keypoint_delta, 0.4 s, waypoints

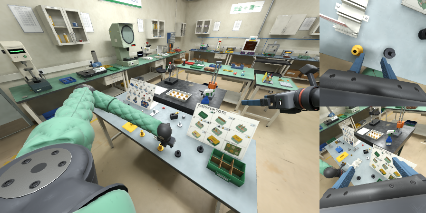R 401 232 375, -19 54 82, 97 -4 25, 110. L 54 657 464, 15 95 26, 88 -1 -48, 48. Base. Camera 758, 0 57 82, 100 0 0

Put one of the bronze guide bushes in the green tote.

R500500500499500500499500500 L443500520498501502496500499 B500500500
